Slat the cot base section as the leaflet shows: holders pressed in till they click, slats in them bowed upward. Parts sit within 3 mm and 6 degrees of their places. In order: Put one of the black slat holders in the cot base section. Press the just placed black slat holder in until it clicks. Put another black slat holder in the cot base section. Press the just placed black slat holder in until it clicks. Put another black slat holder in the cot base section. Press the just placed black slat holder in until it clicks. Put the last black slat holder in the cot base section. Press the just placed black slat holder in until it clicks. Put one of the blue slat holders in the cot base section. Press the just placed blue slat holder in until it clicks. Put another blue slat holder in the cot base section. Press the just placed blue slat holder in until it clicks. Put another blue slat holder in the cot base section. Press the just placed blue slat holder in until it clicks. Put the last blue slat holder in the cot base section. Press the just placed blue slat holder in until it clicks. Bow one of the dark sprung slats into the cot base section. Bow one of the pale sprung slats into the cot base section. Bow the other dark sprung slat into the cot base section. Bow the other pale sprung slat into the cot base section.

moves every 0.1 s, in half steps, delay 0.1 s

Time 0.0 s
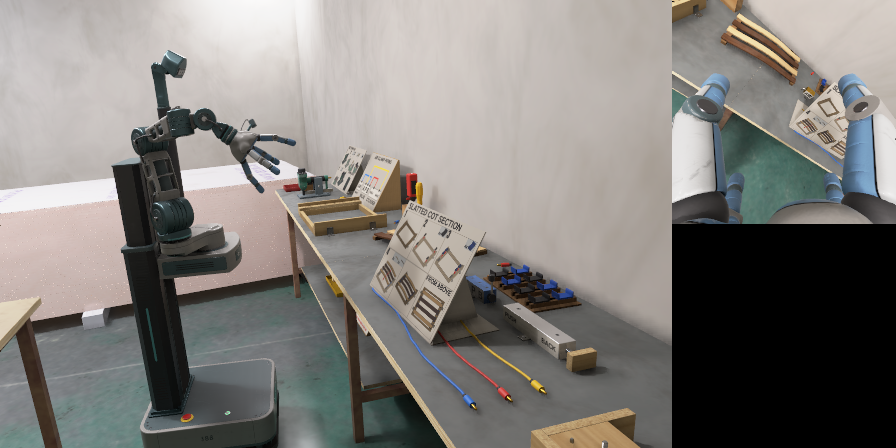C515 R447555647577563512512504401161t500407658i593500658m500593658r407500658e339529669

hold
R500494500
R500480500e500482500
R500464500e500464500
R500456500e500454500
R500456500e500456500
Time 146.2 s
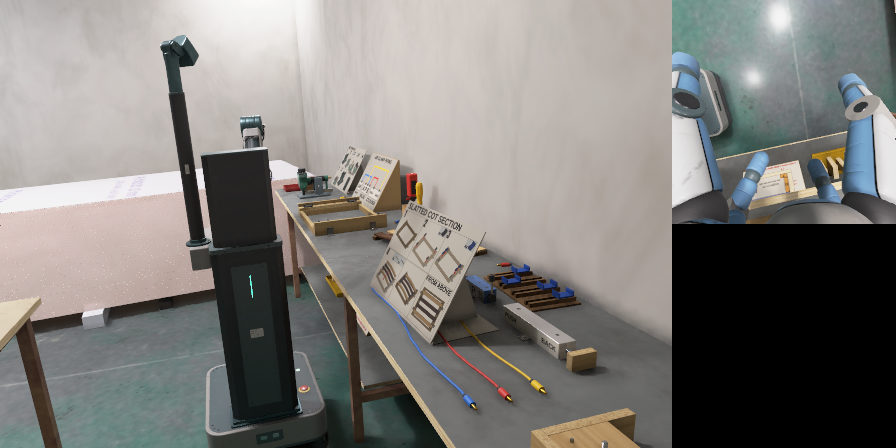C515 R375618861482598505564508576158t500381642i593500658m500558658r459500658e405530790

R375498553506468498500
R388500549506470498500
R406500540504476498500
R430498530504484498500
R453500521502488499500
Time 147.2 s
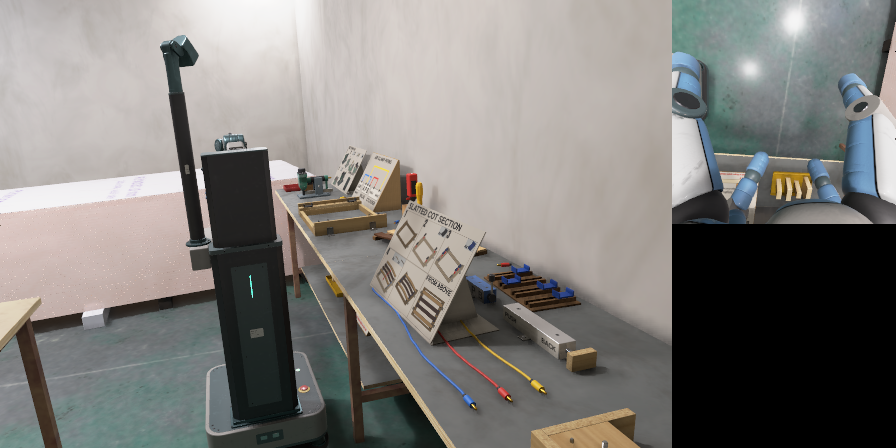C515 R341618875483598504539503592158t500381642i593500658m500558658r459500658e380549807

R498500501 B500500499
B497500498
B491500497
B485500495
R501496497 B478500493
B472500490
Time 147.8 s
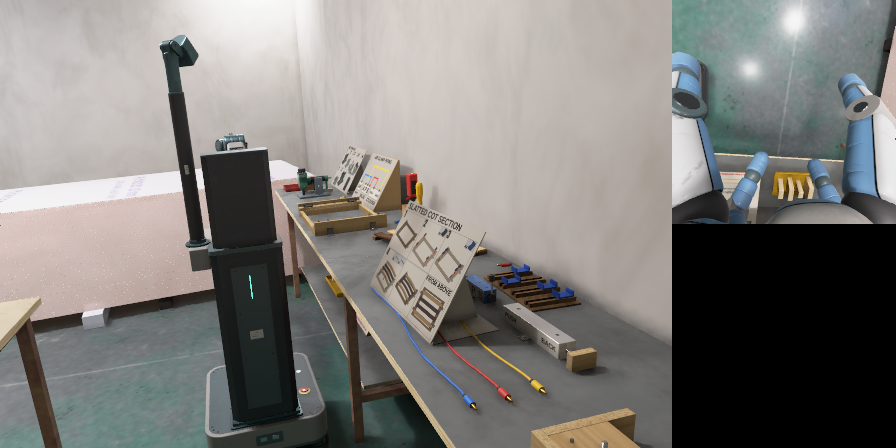C515 R343618872483598504540503592158t500381642i593500658m500558658r459500658e382549804

B466500489
B461501487
B456501485
B451501484
B446501484
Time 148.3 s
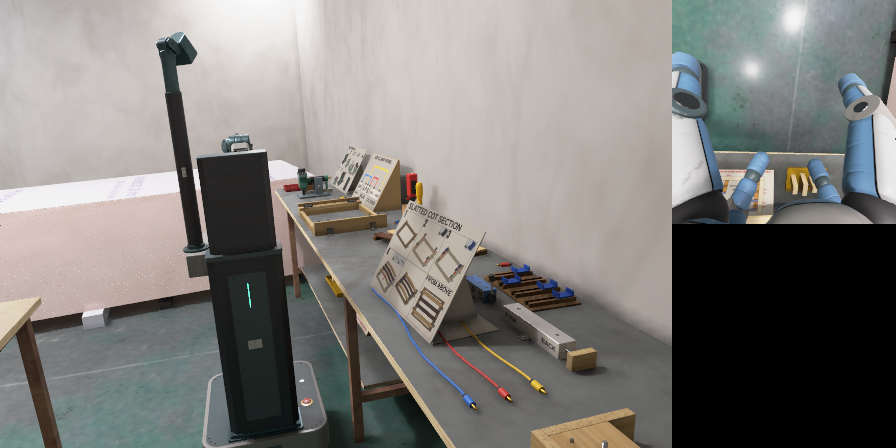C515 R356618855483598505544503590158t500381642i593500658m500558658r459500658e391549786

B441501482
B438501480
R502500499 B435501479
R503500501 B432501478
B430502477
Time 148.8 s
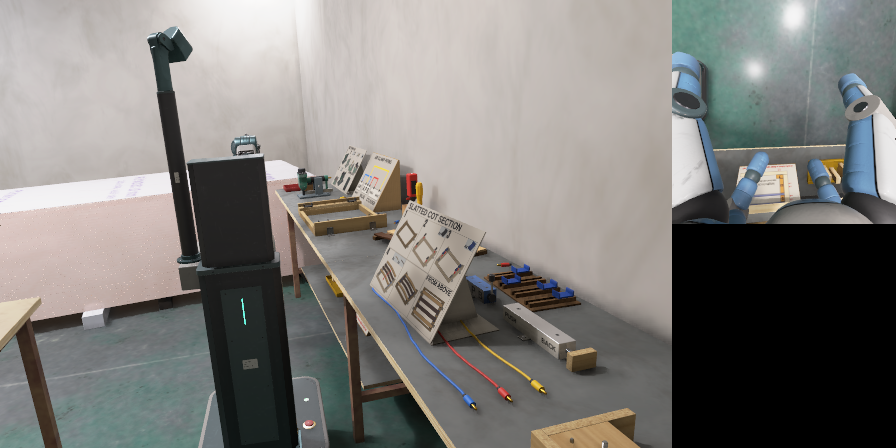C515 R374618826484598506550503586158t500381642i593500658m500558658r459500658e404549755

B429502476
B428502478
B427501479
B428502478
B429502476
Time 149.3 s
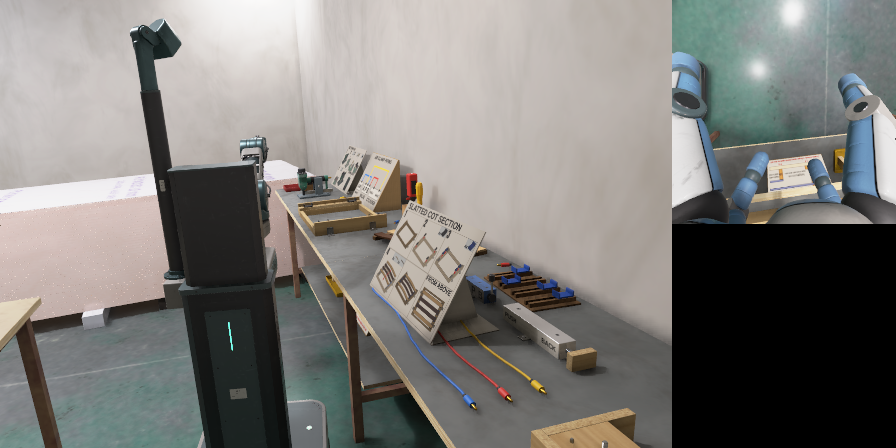C515 R394618790484598508558503582158t500381642i593500658m500558658r459500658e418549716

B430502477
B431501479
B434501480
B437501480
B440501480
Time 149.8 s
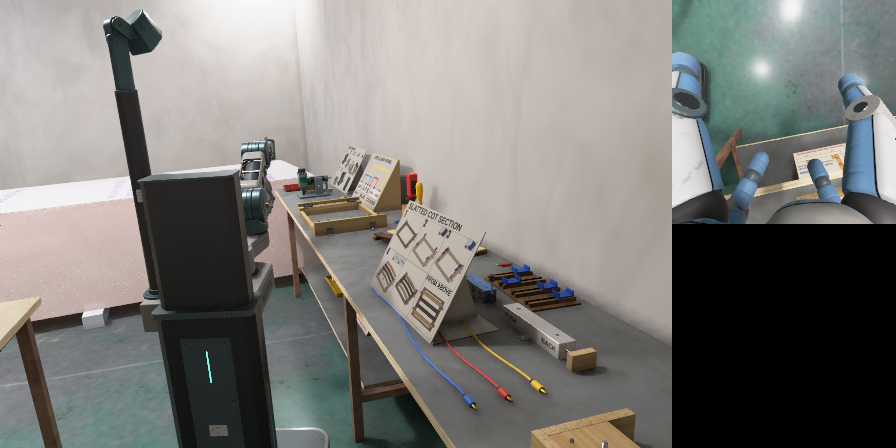C515 R409618753485598509564503576158t500381642i593500658m500558658r459500658e427549677

B444501481
R497500500 B449501483
B454501485
B459501487
B464501489
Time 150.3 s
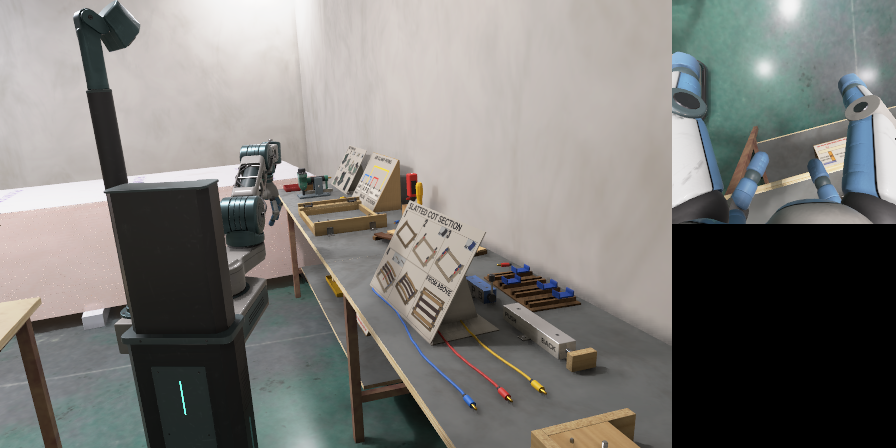C515 R420618723486598510570503572158t500381642i593500658m500558658r459500658e432549646

B470501492
B476500494
B482500496
B488500496
hold
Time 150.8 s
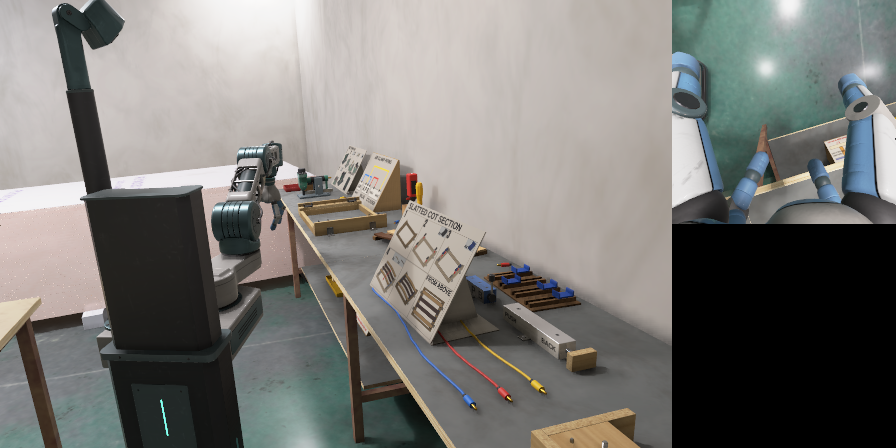C515 R424618707486598511572503570158t500381642i593500658m500558658r459500658e433549630

hold
hold
hold
hold
hold
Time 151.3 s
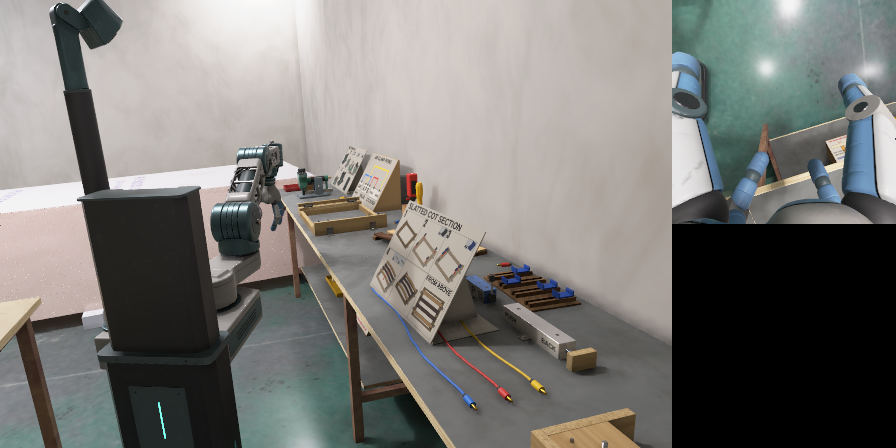C515 R424618706486598510572503569158t500381642i593500658m500558658r459500658e434549629

hold
hold
B500500499
B502500494
B506500486
B509500476
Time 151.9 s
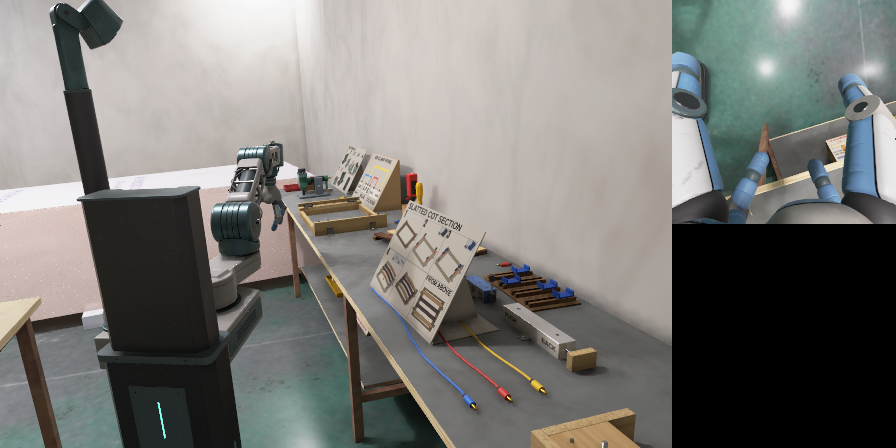C515 R425618706486598511573503569158t500381642i593500658m500558658r459500658e434549629

R504502501 B512500467
B515499458
R503500500 B518499451
B521499446
B523499440
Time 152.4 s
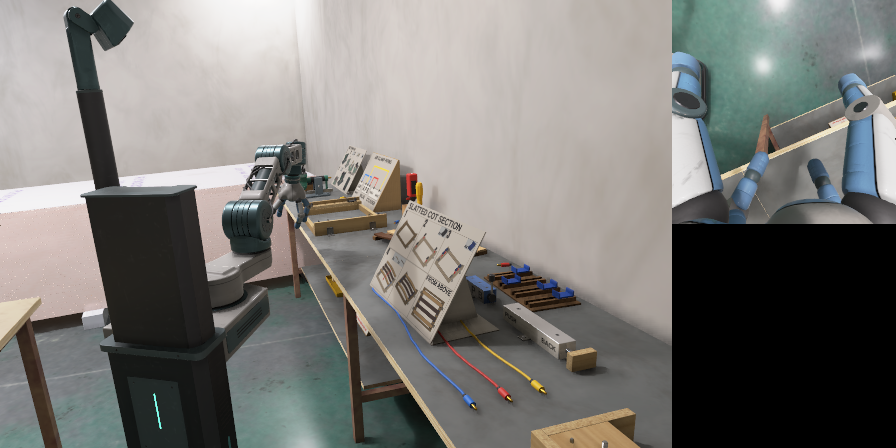C515 R452618710488598512581503558158t500381642i593500658m500558658r459500658e450549632

B525498433
R503500499 B527498428
B528498425
R501500498 B530498422
B531497419
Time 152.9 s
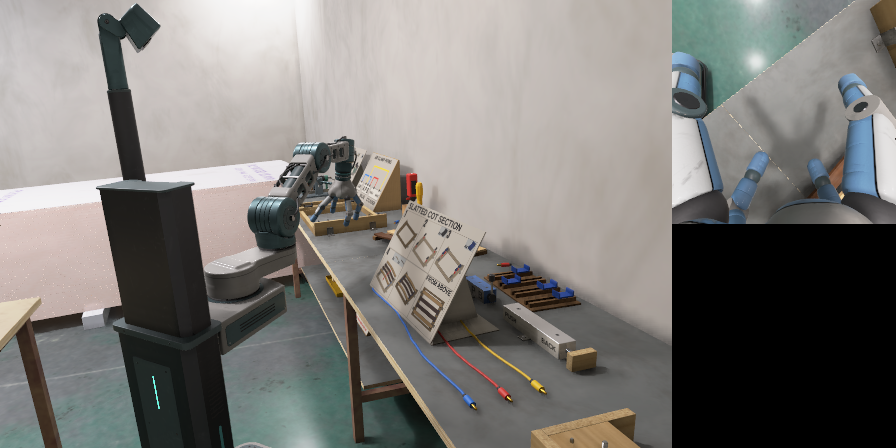C515 R503618707491598515593503536158t500381642i593500658m500558658r459500658e482549632

B531497418
B531497419
B531497421
B530497422
B529497424
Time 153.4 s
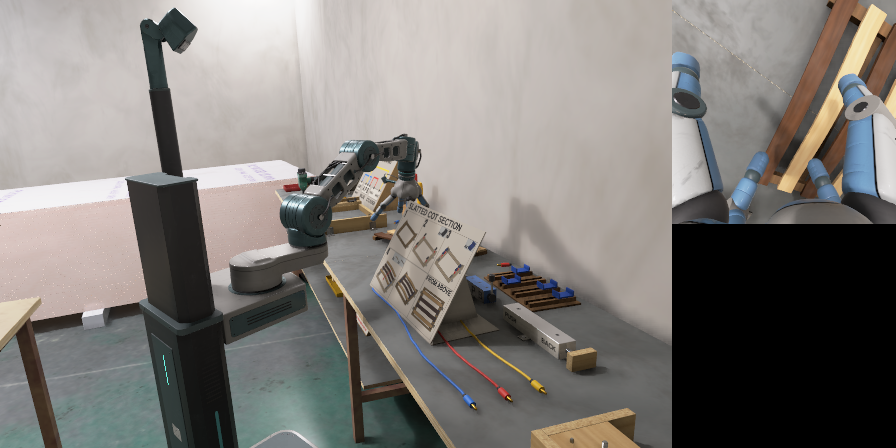C515 R562618685496598517600503506158t500381642i593500658m500558658r459500658e518549620

B528498428
B527498432
B525498436
R500500500 B523498441
B520498448
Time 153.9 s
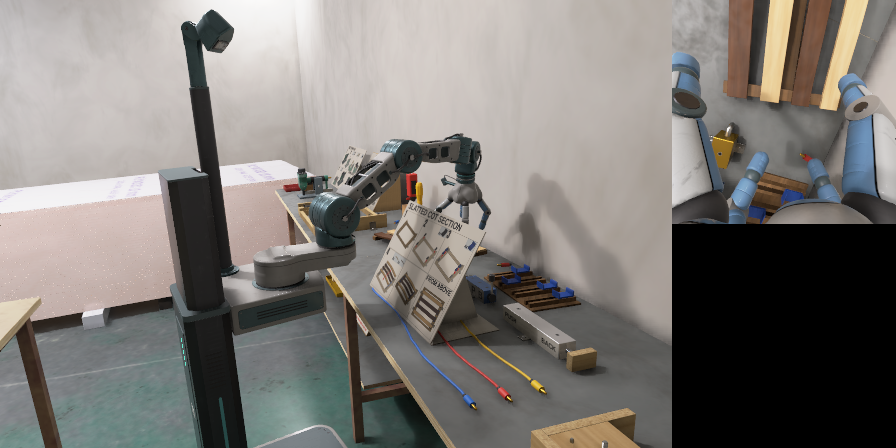C515 R606618652501598517598503478158t500381642i593500658m500558658r459500658e546549601

R499498502 B517499455
R499498502 B515499463
B512499470
B508499477
R498498501 B505499485
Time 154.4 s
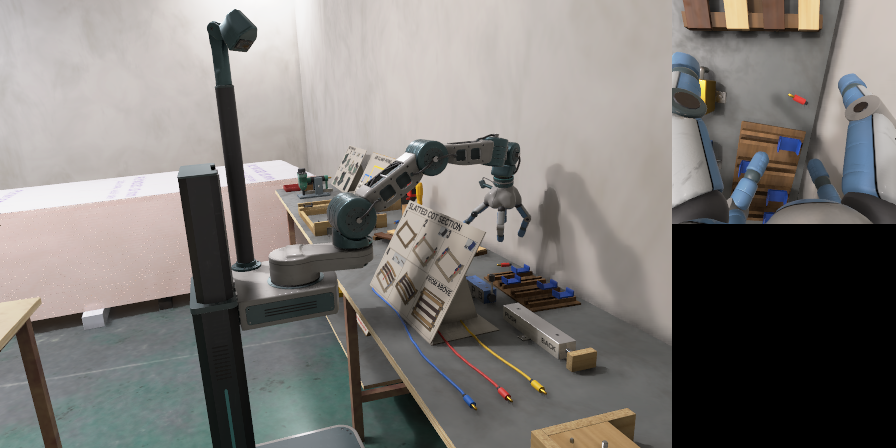C515 R627618627504598517593503463158t500381642i593500658m500558658r459500658e560549587

R497498503
hold
hold
hold
hold
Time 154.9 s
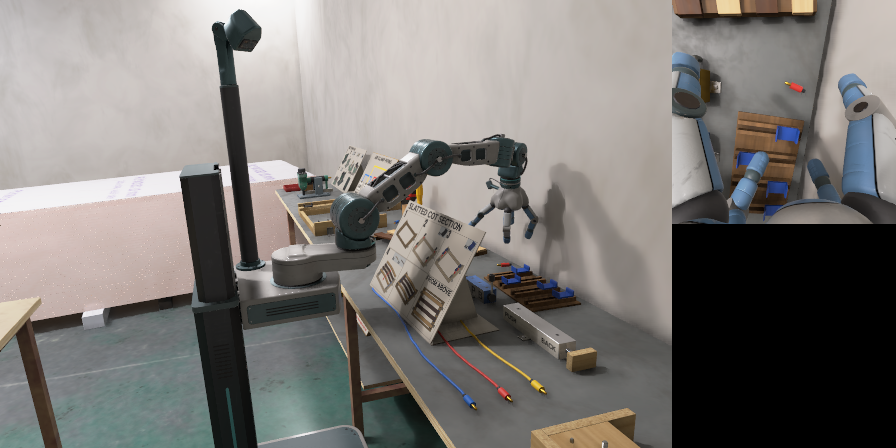C515 R630618624504598517592503460158t500381642i593500658m500558658r459500658e562549585

hold
hold
R500516500 B500500500
R500534500
R500540500
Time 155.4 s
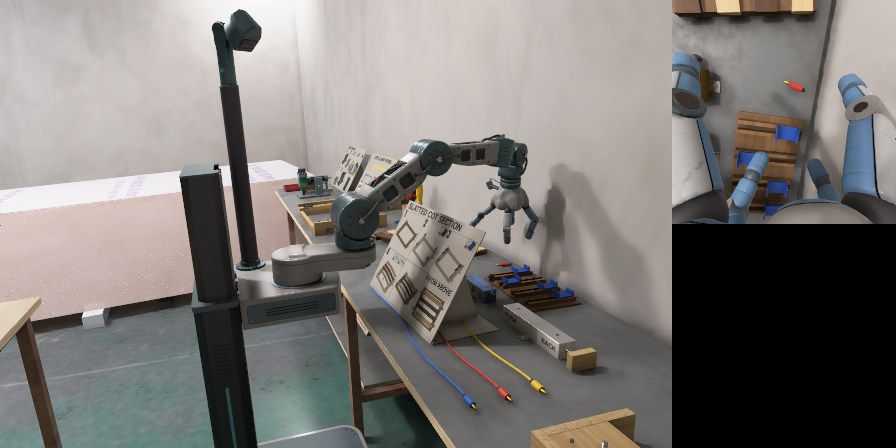C515 R630619623504598517592503460158t500381642i593500658m500558658r459500658e562549585

R500536500
R500530500
R500520500
R500510500
hold
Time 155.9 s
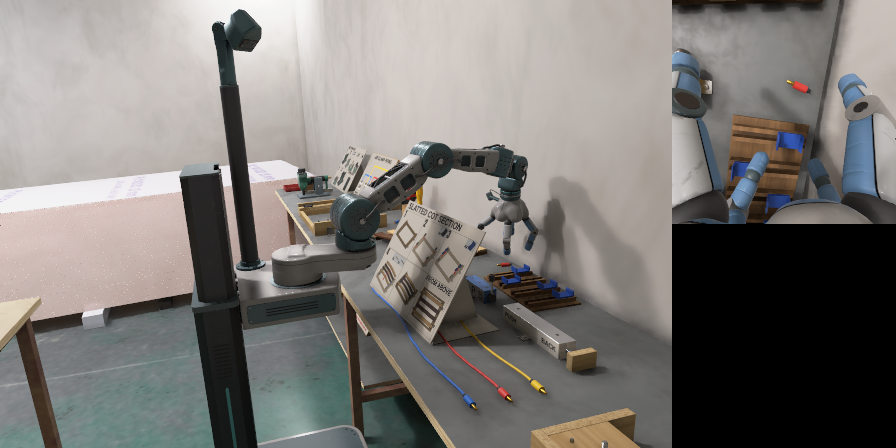C515 R630628623504598517592503460158t500381642i593500658m500558658r459500658e563551585

R500500500
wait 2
R506518500
R511536500
R513544501498498501500
R512542502
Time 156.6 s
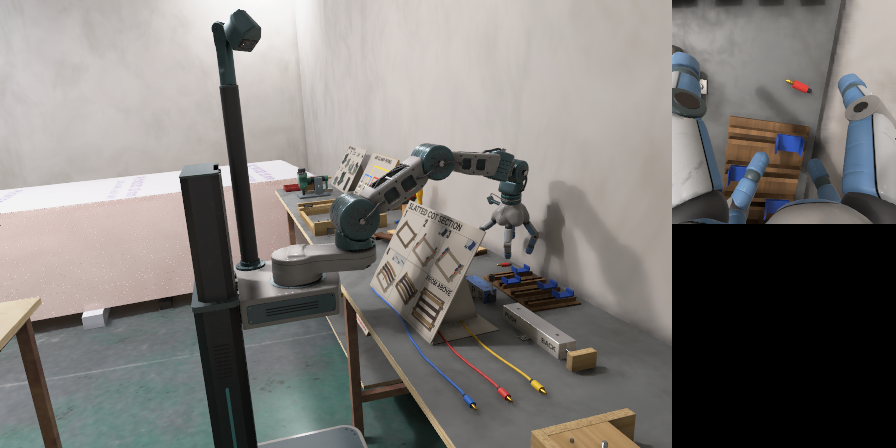C515 R631632623504598517592503460158t500381642i593500658m500558658r459500658e564553586

R507538501
R504536498
R502530499
R499524498
R500512500
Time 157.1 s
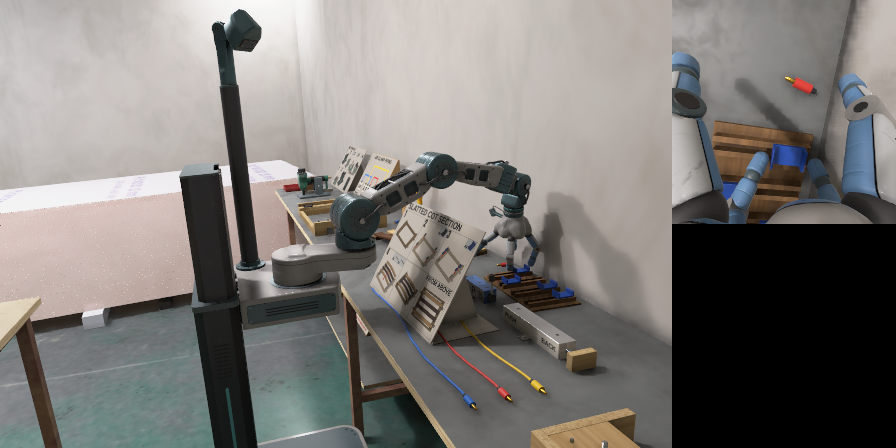C515 R632642624503599516592503461158t500381642i593500658m500558658r459500658e566559587

hold
hold
Rm500489500r510500500
Rr511500500
Rr511500500
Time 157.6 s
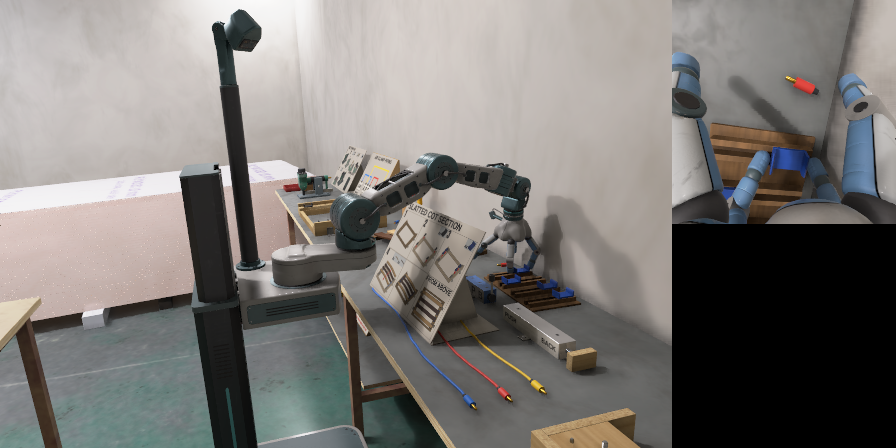C515 R632644624504599516592503461153t500381642i593500658m500553658r463500658e566559587

Rm500492499r510500499
Rm500488498r512500497
Rm500484497r512500495
Rm500482497r510500496
Rm500481496r508500496
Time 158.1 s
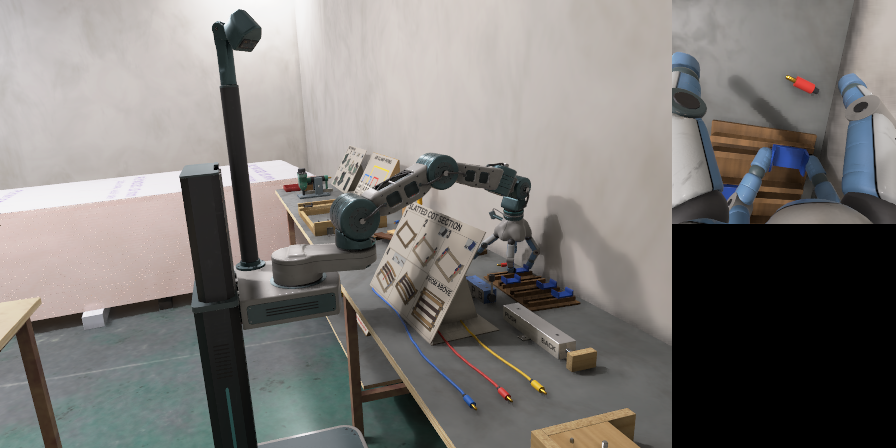C515 R632644623504599516592503461151t500381642i593500658m500551658r467500658e566559587

Rr508500496
hold
hold
R500474500
R500446500
